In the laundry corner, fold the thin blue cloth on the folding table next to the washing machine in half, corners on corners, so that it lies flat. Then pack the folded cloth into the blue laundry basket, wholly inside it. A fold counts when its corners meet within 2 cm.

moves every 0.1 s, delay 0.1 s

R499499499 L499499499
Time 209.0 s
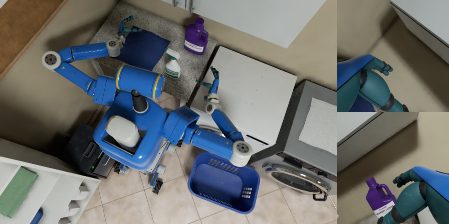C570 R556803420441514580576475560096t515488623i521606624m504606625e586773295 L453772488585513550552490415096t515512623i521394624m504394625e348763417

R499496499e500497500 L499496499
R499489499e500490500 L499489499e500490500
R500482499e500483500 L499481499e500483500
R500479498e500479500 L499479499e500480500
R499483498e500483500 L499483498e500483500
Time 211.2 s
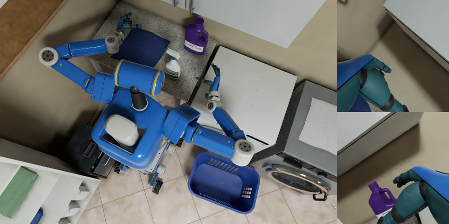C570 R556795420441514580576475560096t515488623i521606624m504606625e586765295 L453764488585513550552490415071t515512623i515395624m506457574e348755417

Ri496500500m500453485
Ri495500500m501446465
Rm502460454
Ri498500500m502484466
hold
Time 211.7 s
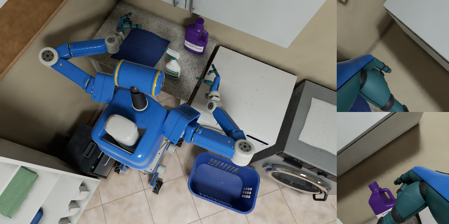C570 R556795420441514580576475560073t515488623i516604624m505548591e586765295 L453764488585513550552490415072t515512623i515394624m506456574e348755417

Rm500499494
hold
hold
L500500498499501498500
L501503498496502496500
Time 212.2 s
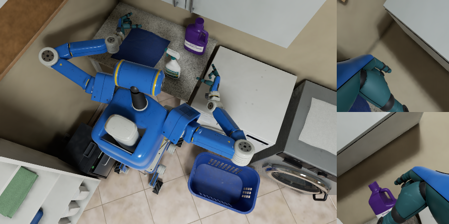C570 R556795420441514580576475560072t515488623i515606624m506544574e586765295 L453764488586513550551490415072t515512623i515394624m506456574e348755417

L502506497492502493500
L503508497489503489500
L505511495486505485500
L506513494483506482500e497509498
L507513492479506479500e496512498
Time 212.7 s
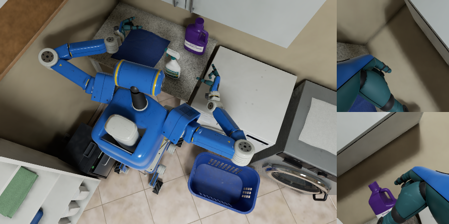C570 R556795420441514580576475560072t515488623i515606624m506544574e586765295 L455769487590505543542466416072t515512623i515394624m506456574e347756416

L509512490476506476500e496512499
L510512489472506472500e495511498
L512510487469507468500e496514499
L513508486465508465500e496517500
L513503485463508463500e497518501
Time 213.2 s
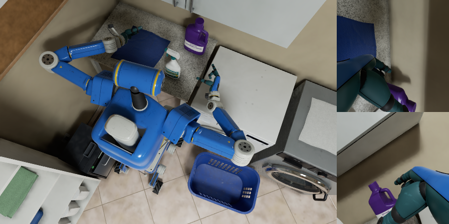C570 R556796420441514580576475560072t515488623i515606624m506544574e586766295 L461774481590478537503418443072t515512623i515394624m506456574e345762415

L513498486459508460500e498519503
L513493487456508458500e499520505
L512488489454509455500e500521507
L510484492452511453500e502520509
L507481495450513452500e504520511
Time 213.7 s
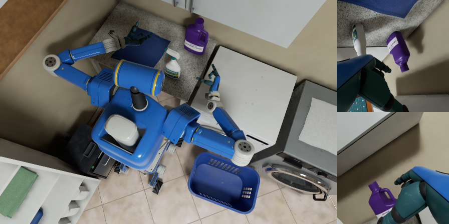C570 R556795420441514580576475560072t515488623i515606624m506544574e586766295 L466771476568451554434426515072t515512623i515394624m506456574e344773417

L504480501450513452500e506520515
L501480505450515452500e508519516
L498482510450516452500e511519518
L496486515452516453500e511517519
L495490519453516453500e513516521
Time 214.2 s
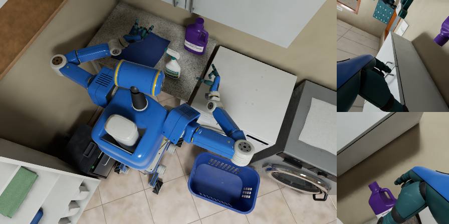C570 R556795420441514580576475560072t515488623i515606624m506544574e586765295 L466762481546469583430545555072t515512623i515394624m506456574e348785426

L494496522455515454500e516517522
L494503525458513455500e517516523
L494511526460511457500e519512523
L496517525463509459500e520508524
L497521522466507462500e521505523
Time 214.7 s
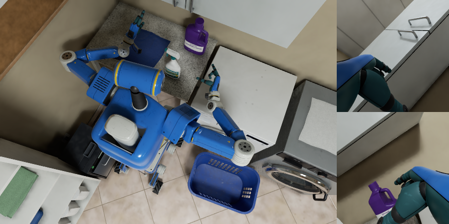C570 R556795420441514580576475560072t515488623i515606624m506544574e586766295 L464765493551494586495599510072t515512623i515394624m506456574e355791435

L498525520469504466500e519504521
L498527517472502469500e520501520
L499528513475499473500e519501519
L498527510479497477500e518499517
L498526507482496481500e517495516
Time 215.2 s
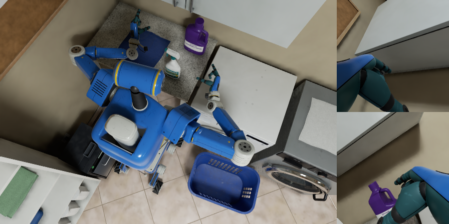C570 R556796420441514580576475560072t515488623i515606624m506544574e586766295 L464780503556506583548579462072t515512623i515394624m506456574e365793446

L497523505485496483500e517494514
L497520502487495486500e514496512
L496517501490495489500e512498509
L496513500492495492500e510496508
L497509500494496494500e508495507
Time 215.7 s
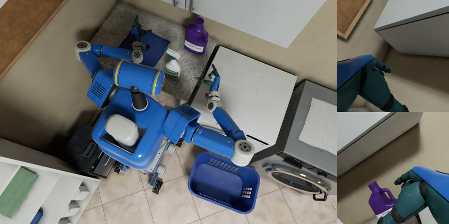C570 R556795420441514580576475560072t515488623i515606624m506544574e586766295 L462792505552511585569553451072t515512623i515394624m506456574e373791453

L498506499496497496500e506497505
L498503499
hold
R499499499
hold
hold
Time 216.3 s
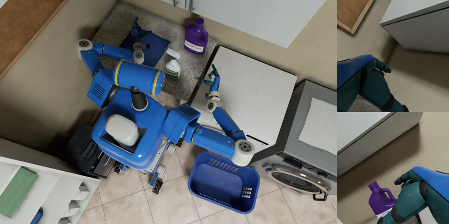C570 R556796420441514580576475560072t515488623i515606624m506544574e586766295 L461794505549513586573547451072t515512623i515394624m506456574e375790455

hold
hold
L499498499
L499497498
hold
L499498499
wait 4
R497498500500498501500
R494498500499496501500
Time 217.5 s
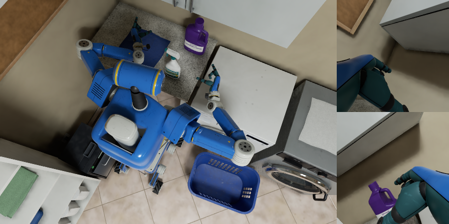C570 R556796420441514580576475560072t515488623i515606624m506544574e586765295 L461794505549513586573547451072t515512623i515394624m506456574e375789454

R492497500499495502500e500504501
R490497501498493503500e501507499
R487498501498492503500e502508500
R486499501497491503500e502510502
R485500501495490504500e502511502
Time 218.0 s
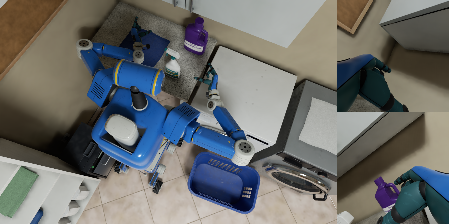C570 R552795420433513573570480568072t515488623i515606624m506544574e586768295 L461794505549513586573547451072t515512623i515394624m506456574e375789454

R485501502493489504500e503511502
R484503502491489503500e504512503
R484505503490490503500e505515506
R486507504489491502500e506515507
R488509505487492501500e507517510
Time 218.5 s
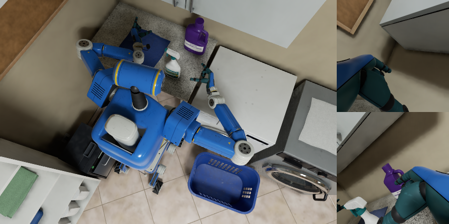C570 R543797421420517557557494582072t515488623i515606624m506544574e588774296 L461794505549513586573547451072t515512623i515394624m506456574e375789454

R491511507485495500500e508516513
R494512509484497499500e508516516 Le499501500
R499511511484501498500e508515519 Le500501500
R502510513484503497500e509514521
R506509515484507496500
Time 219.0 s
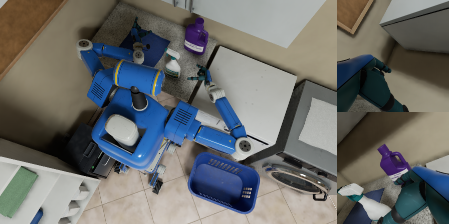C570 R540804425416530545551516585072t515488623i515606624m506544574e592782303 L461794505549513586573547451072t515512623i515394624m506456574e375789454

R510507518486510494500
R515503520488513493500
R518498520490515492500e508502532
R521493520492517491500e508498531
R523487521495520490500e508495532
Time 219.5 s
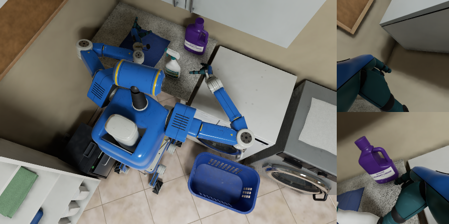C570 R546808435428549550567529568072t515488623i515606624m506544574e596787317 L461794505549513586573547451072t515512623i515394624m506456574e375790454

R524481520498521490500e506494533
R524475519501522491500e505491532
R523470517504522491500e504490531
R522467514506521492500e502490530
R520465510507520493500e501487526
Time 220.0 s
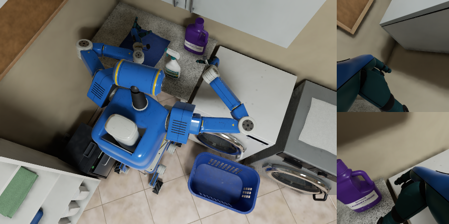C570 R560798447460559570591517538072t515488623i515606624m506544574e599783334 L461794505549513586573547451072t515512623i515394624m506456574e375790454

R517463508509520494500e501486525
R514463505510518495500e499486523
R511465503510516495500e499489521
R509467501510514496500e498488518
R507470499510512497500e498488514
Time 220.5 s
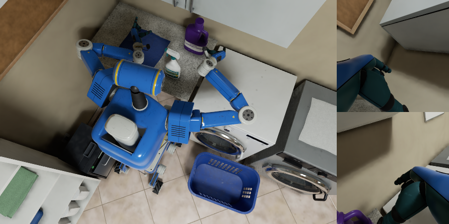C570 R570780451491549586600504507072t515488623i515606624m506544574e599776345 L461794505549513586573547451072t515512623i515394624m506456574e375790454

R506475498508510497500e498490512
R504480498506508498500e498492511
R502486498505505499500e499495506
R501491498503503499500
hold
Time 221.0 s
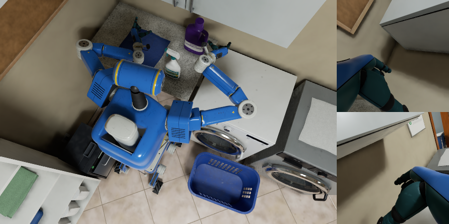C570 R574768452508537592600500491072t515488623i515606624m506544574e598771351 L461794505549513586573547451072t515512623i515394624m506456574e375790454

R500498499
hold
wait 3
R499498498
R499497498
R499497498
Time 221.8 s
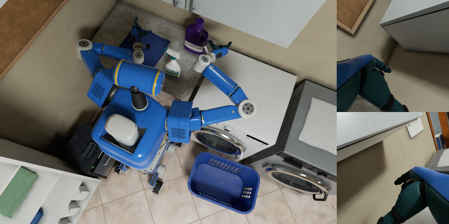C570 R574767451509537593600500490072t515488623i515606624m506544574e598770351 L461794505549513586573547451072t515512623i515394624m506456574e375790454

hold
hold
Re500509504
Re500526510
R499499499501500500500e497539516
Re495545518
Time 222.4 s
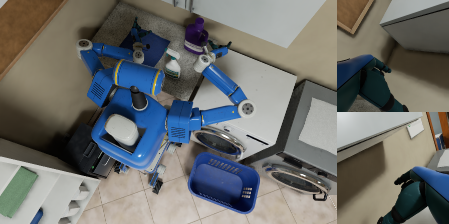C570 R574767451509537593600500490072t515488623i515606624m506544574e598774353 L461794505549513586573547451072t515512623i515394624m506456574e375789454

Re492545519
Re488546521
Re484545523
Re480545524
Re476542525
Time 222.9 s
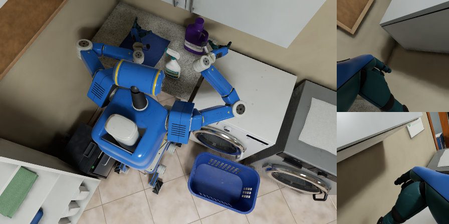C570 R574767451509536593600500491072t515488623i515606624m506544574e591802365 L461794505549513586573547451072t515512623i515394624m506456574e375790454

Re472540525
Re469538525
R500498499e466534525
Re463531525
Re460528525
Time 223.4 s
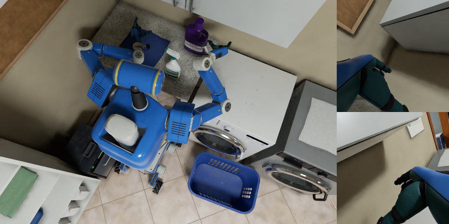C570 R574767451509536593600500491072t515488623i515606624m506544574e575821378 L461794505549513586573547451072t515512623i515394624m506456574e375790454

Re457525524
Re455521523
Re459516520
hold
hold
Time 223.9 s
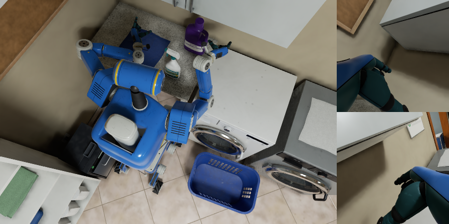C570 R574767451509536593600500491072t515488623i515606624m506544574e557829388 L461794505549513586573547451072t515512623i515394624m506456574e375790454

R501499498
hold
hold
hold
Le499512497
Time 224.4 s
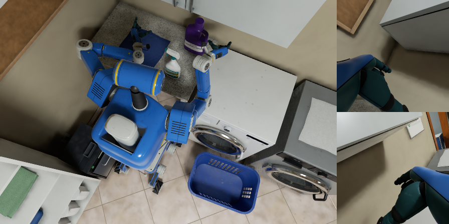C570 R574767451509536593600500490072t515488623i515606624m506544574e556830388 L461794505549513586573547451072t515512623i515394624m506456574e375790454

Le497527492
Le497537488
Le499540486
Le501542484
Le504544482
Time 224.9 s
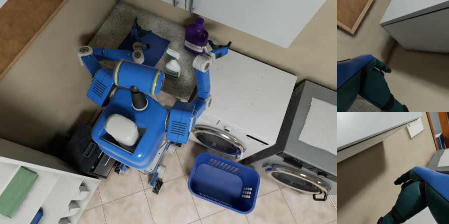C570 R574767451509536593600500490072t515488623i515606624m506544574e556830388 L461794505549513586573547451072t515512623i515394624m506456574e374802450

Le507545480
Le511546478
Le514546476
Le518545474
Le523544472
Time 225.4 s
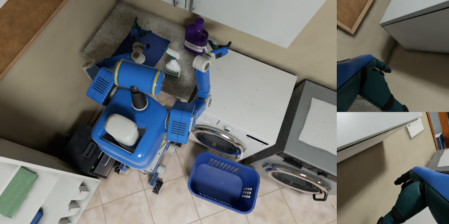C570 R574767451509536593600500490072t515488623i515606624m506544574e556830388 L461794505549514586573547451072t515512623i515394624m506456574e378825439

Le527543470
Le531540469
Le535536468
Le538532467
Le539527468
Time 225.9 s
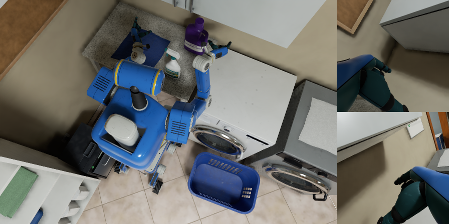C570 R574767451509536593600500490072t515488623i515606624m506544574e556830388 L461794505549513586573547451072t515512623i515394624m506456574e392846424

Le527516479
hold
hold
hold
B499500502
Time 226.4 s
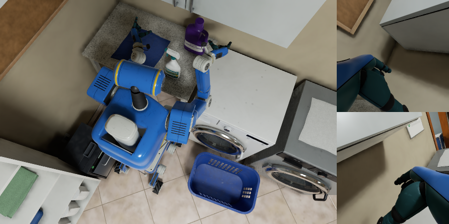C570 R574767451509536593600500490072t515488623i515606624m506544574e556830388 L461794505549513586573547451072t515512623i515394624m506456574e403854415

B496502513
B492504529
R497497498500500500500 B487505545
B484506557
B482507563
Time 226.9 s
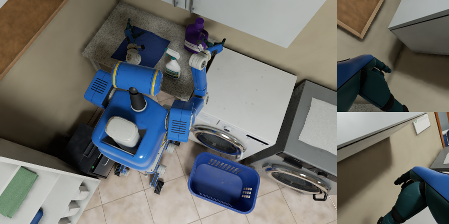C570 R563768458501536593600500498072t515488623i515606624m506544574e549830393 L446794502542513590577547457072t515512623i515394624m506456574e395854408

B482507562
B484506556
B488504543
B492502527
hold
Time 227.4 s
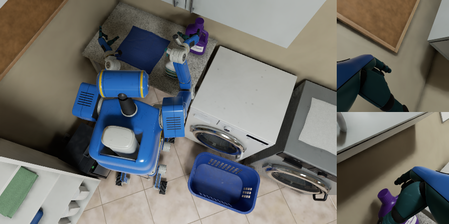C570 R528767470482536592598500519072t515488623i515606624m506544574e530830404 L405794489523513597584547474072t515512623i515394624m506456574e376854387

hold
R503500500
hold
hold
hold
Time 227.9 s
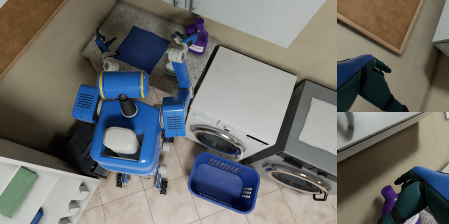C570 R527767471480536591598500521072t515488623i515606624m506544574e529830405 L403794488521513597585547476072t515512623i515394624m506456574e375854384

hold
hold
R489501503501501500500t500503501i500497501 L501501504497500498500t500497501i500503501
R476502507501503500500t500512501i500489501 L502503509494501496500t500488501i500511501
R460504513502505500500i500489501 L502506516491502494500i500511501
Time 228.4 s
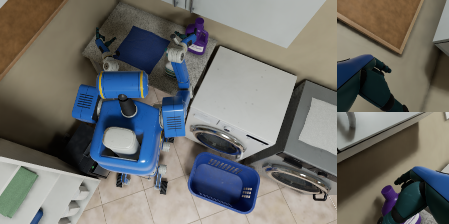C570 R524768472481536592598500520069t515490624i515603625m506544574e526830406 L403795489521515597586545474069t515510624i515397625m506456574e376853386

R450506517502506500500t500512500i500487500e475497508 L503509521488502493500t500488500i500513500
R445507518503507500500t500511500i500487500e472495509 L503511523486502492500t500489500i500513500
R445507518503507500500t500513500i500487500e470493510 L503510522486503492500t500487500i500513500
R445507517503507500500t500513500i500487500e467492509 L504510522486503491500t500487500i500513500
R446507517503506501500t500511500i500490500e466490508 L504509522486502491500t500489500i500510500
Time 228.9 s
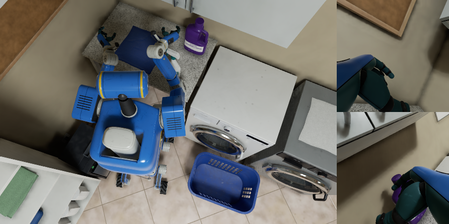C570 R501771480491532594600499509040t515508624i516583625m506544574e515828410 L405800499527531591589528464040t515492624i516417625m506456574e380851395

R448511517503507501500t500509500i500495500e471488508 L504511522485502491500t500491500i500505500
R452517516502507500500t500502500i500497500e480485509 L505513522485503492500t500498500i500503500
R460526514498506500500t500502500e490485510 L507515522486503494500t500498500
R471535511494504501500t500502499i500496499e494490506 L509518520488503497500t500498500i500504500
R486544506489502501500t501514497i501486497m501500498e497502498 L510520516490503500500t501487497i501514497m500500498
